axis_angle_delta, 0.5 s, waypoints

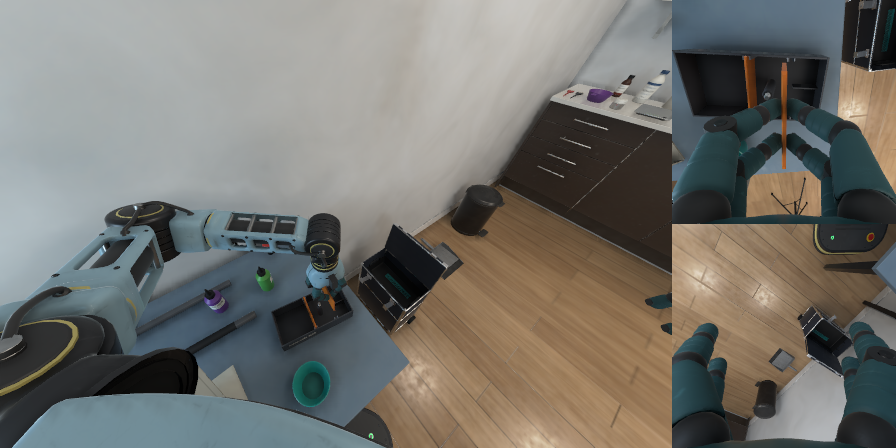R 370 -434 1195, 0 0 -100, 0 100 0, 112, tips 19 -66 131, 19 66 131, -19 66 131, -19 -66 131. L 373 129 946, -1 1 -100, 72 -69 -1, 0, tips 19 7 131, 19 -7 131, -19 -7 130, -19 8 130. Base. Head 18 48. Camera 129 22 1499, 63 21 -75, 31 -95 0

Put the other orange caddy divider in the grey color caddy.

right position: -0.1 0.1 0.0; rotation: 0.99 0.12 0.08 0.1
left position: 0.3 -0.7 -4.5; rotation: -0.14 -0.32 -0.94 2.2; gripper: 0.0; thumb: 0.0 -1.0 -0.4; index: 0.0 1.6 -0.8; middle: 0.0 1.4 -0.8; ring: 0.0 -1.5 -0.8
base: 0.0 0.0 0.0
